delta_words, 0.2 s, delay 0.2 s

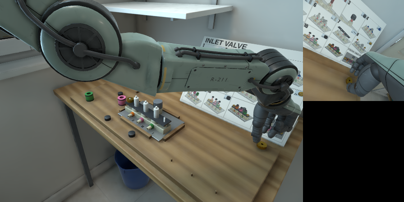R 322 375 423, 0 100 0, 85 0 52, 35, tips 19 29 149, 31 83 150, 8 83 150, -13 49 80. Base. Camera 448, -1 52 86, 100 2 0

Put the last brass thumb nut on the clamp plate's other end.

R right 6 down 10 near 2 ccw 1 close 1t500500500m500500500r500500500 B500500500
